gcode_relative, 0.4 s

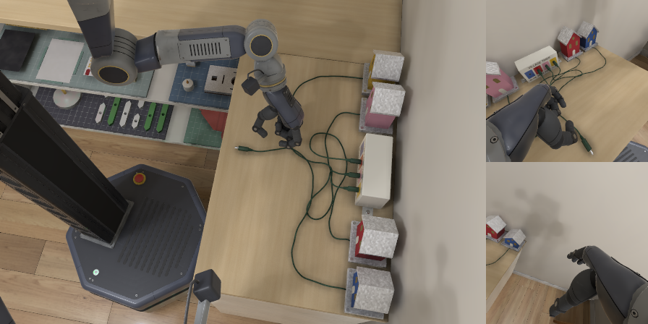R 541 -270 332, 0 0 -100, 100 0 0, 96, tips 15 -12 123, 21 106 124, 4 106 125, -13 107 122, -28 104 102. L 419 193 69, -22 -42 -88, -98 12 19, 17, tips 17 -24 107, 17 -69 107, 6 -43 74, -10 -40 66, -22 -39 59. Base. Camera 521 -224 971, -15 36 -92, 94 33 -3

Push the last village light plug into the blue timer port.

T2 G91 G1 X-46.1 Y-9.0 Z-23.8 A-1.0 B-5.1 C-37.0 S17.3
